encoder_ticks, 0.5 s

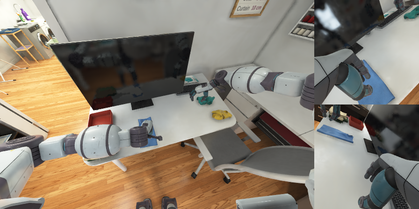R joints 90 54 -114 68 141 -49 -83, 711 -409 430, -1 0 -100, 32 95 0, 57, tips 21 19 153, 30 96 155, 6 97 155. L joints 53 41 -89 128 9 -82 88, 447 13 393, 2 -8 -100, -100 7 -3, 20, tips 21 -38 153, 30 -78 155, 6 -78 154. Torso joints 570. Base. Head -5 48. Camera 104 -7 1073, 67 -6 -74, -9 -100 0
3075,2662,749,2825,3650,1490,1100,57,21,19,153,30,96,155,6,97,155,2651,2515,1040,3508,2154,1120,3048,20,21,-38,153,30,-78,155,6,-78,154,570,0,0,2048,1992,2593

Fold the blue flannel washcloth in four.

3077,2663,749,2826,3649,1490,1101,57,21,20,153,30,96,155,6,96,155,2682,2524,1011,3518,2193,1089,3029,20,21,-38,153,30,-78,155,6,-78,154,569,0,0,2048,1992,2593
